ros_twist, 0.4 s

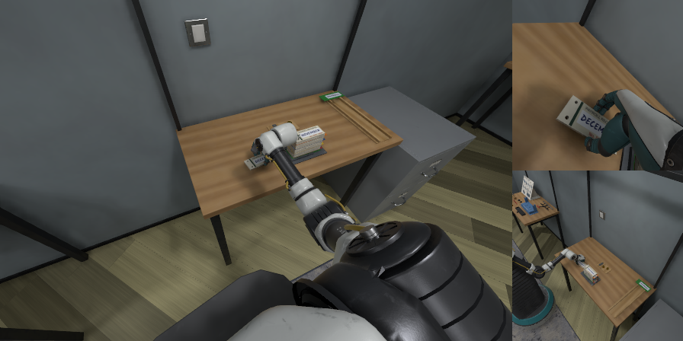R 551 -415 23, 0 -1 -100, 100 -4 0, 52, tips 15 13 124, 24 80 125, 6 80 125, -10 40 61, -21 40 55. Base. Head -34 49. Camera 70 -49 662, 52 -37 -77, -56 -83 1

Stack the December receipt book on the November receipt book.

twist: {linear: {x: 0.001, y: 0.002, z: 0.021}, angular: {x: 0.00, y: 0.00, z: 0.00}}
gripper: {position: 0.038}
thumb: {thumb_x: 0.000, thumb_y: 0.000, thumb_z: 0.000}
index: {index_x: 0.000, index_y: 0.000, index_z: 0.000}
middle: {middle_x: 0.000, middle_y: 0.000, middle_z: 0.000}
ring: {ring_x: 0.000, ring_y: 0.000, ring_z: -0.006}
little: {little_x: -0.001, little_y: 0.003, little_z: -0.006}
cmd_vel: {linear: {x: 0.000, y: 0.000}, angular: {z: 0.000}}
head: {pan: 0.00, tilt: 0.00}
